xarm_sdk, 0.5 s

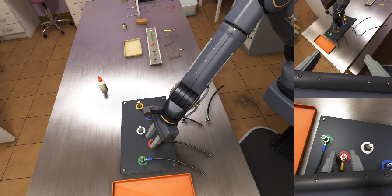R 614 -379 43, 51 -18 -84, -34 -94 0, 34. L 404 6 308, 28 -75 -60, -93 -6 -36, 110. Camera 764 -116 654, -33 -54 -78, -77 63 -11
right.set_servo_cartesian([614.0, -378.6, 43.1, -179.8, -32.8, -19.9])
right.set_gripper_position(260)
left.set_servo_cartesian([404.2, 6.1, 308.3, -148.6, -45.7, -109.8])
left.set_gripper_position(850)

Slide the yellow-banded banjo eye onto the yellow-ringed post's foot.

right.set_servo_cartesian([613.4, -378.7, 26.8, -179.8, -32.8, -19.9])
left.set_servo_cartesian([404.1, 6.2, 308.2, -148.5, -45.7, -109.8])
